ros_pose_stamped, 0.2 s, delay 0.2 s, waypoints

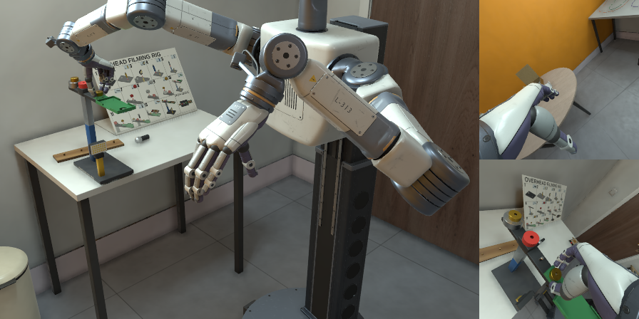R 431 -589 303, 1 0 -100, -85 -53 0, 31, tips 15 24 125, 24 69 125, 6 70 126, -10 41 61, -22 40 56. L 520 348 432, 0 0 -100, -100 0 0, 96, tips 15 12 123, 21 -106 124, 4 -106 125, -13 -107 122, -28 -104 102. Base. Camera 896 992 841, -48 -76 -45, -84 54 0
right_pose: {position: {x: 0.4311, y: -0.5891, z: 0.3035}, orientation: {x: -0.875, y: 0.483, z: -0.003, w: 0.001}}
right_gripper: {position: 0.0309}
right_thumb: {thumb_x: 0.0146, thumb_y: 0.0235, thumb_z: 0.1245}
right_index: {index_x: 0.0235, index_y: 0.0693, index_z: 0.1255}
right_middle: {middle_x: 0.0062, middle_y: 0.0695, middle_z: 0.1256}
right_ring: {ring_x: -0.0098, ring_y: 0.0410, ring_z: 0.0613}
right_little: {little_x: -0.0216, little_y: 0.0397, little_z: 0.0556}
left_pose: {position: {x: 0.5202, y: 0.3485, z: 0.4320}, orientation: {x: 0.707, y: -0.707, z: 0.000, w: 0.001}}
left_gripper: {position: 0.0960}
left_thumb: {thumb_x: 0.0151, thumb_y: 0.0120, thumb_z: 0.1231}
left_index: {index_x: 0.0211, index_y: -0.1057, index_z: 0.1242}
left_middle: {middle_x: 0.0040, middle_y: -0.1062, middle_z: 0.1253}
left_ring: {ring_x: -0.0125, ring_y: -0.1069, ring_z: 0.1215}
left_little: {little_x: -0.0281, little_y: -0.1044, little_z: 0.1022}
base: {forward: 0.0000, left: 0.0000, turn_left: 0.000}

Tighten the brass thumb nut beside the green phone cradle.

right_pose: {position: {x: 0.4306, y: -0.5907, z: 0.3045}, orientation: {x: -1.000, y: 0.028, z: 0.001, w: 0.001}}
right_gripper: {position: 0.0195}
right_thumb: {thumb_x: 0.0146, thumb_y: 0.0303, thumb_z: 0.1245}
right_index: {index_x: 0.0233, index_y: 0.0640, index_z: 0.1255}
right_middle: {middle_x: 0.0062, middle_y: 0.0635, middle_z: 0.1256}
right_ring: {ring_x: -0.0099, ring_y: 0.0403, ring_z: 0.0666}
right_little: {little_x: -0.0213, little_y: 0.0394, little_z: 0.0589}
left_pose: {position: {x: 0.5192, y: 0.3477, z: 0.4334}, orientation: {x: 0.708, y: -0.707, z: 0.000, w: 0.000}}
